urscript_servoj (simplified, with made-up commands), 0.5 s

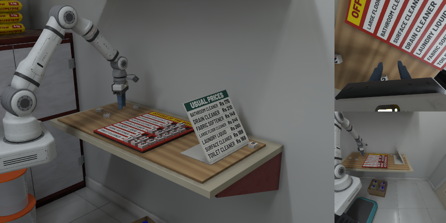R joints -15 32 104 -1 44 58, 571 138 955, 1 0 -100, -68 -74 -1, 42. Torso joints 526. Base. Camera -110 -1522 1501, 47 82 -31, 86 -50 -1
servoj([-0.2677, 0.5528, 1.8176, -0.0104, 0.7602, 1.0170])
rq_move(158)
set_torso([0.526])
set_base([0.000, 0.000, 0.0000])

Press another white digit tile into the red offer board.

servoj([-0.4560, 0.5775, 1.8795, -0.0024, 0.6747, 1.0070])
